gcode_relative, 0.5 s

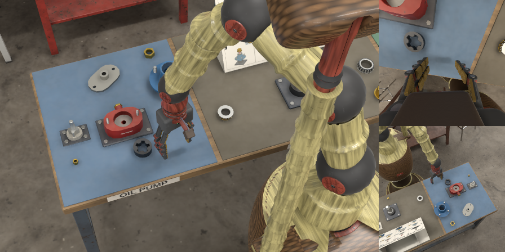R 417 261 55, 0 0 -100, 17 -98 0, 76. Camera -410 563 1517, 50 -21 -84, -37 -93 1

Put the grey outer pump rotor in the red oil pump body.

G91 G1 X37.2 Y72.0 Z13.1
